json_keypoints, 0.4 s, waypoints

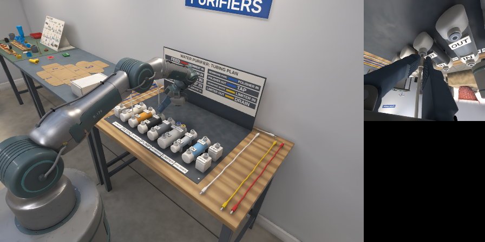R 601 380 98, -48 31 -82, -65 -76 9, 11. Base. Camera 146 -522 727, 45 68 -57, 85 -53 4
{"arm": {"points": [658.9, 342.6, 196.2, 611.4, 392.0, 96.4, 591.3, 368.4, 99.2]}, "base": [0.0, 0.0, 0.000]}

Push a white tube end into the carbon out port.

{"arm": {"points": [658.1, 342.7, 173.5, 607.7, 388.1, 74.0, 594.7, 372.9, 75.7]}}
